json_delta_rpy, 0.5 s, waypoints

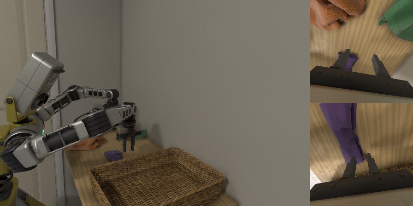R 490 -104 86, 0 0 -100, 100 6 0, 30. L 481 130 115, 4 -10 -99, 100 9 3, 62. Base. Camera 181 -1028 532, 43 88 -21, 90 -43 4

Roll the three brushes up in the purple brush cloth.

{"right": {"position": {"x": 29.5, "y": -36.3, "z": 11.9}, "rotation": {"roll": -0.2, "pitch": 0.0, "yaw": 0.0}}, "left": {"position": {"x": 22.1, "y": -52.8, "z": -12.3}, "rotation": {"roll": 5.5, "pitch": 2.1, "yaw": -1.8}, "grip": 0.49}}
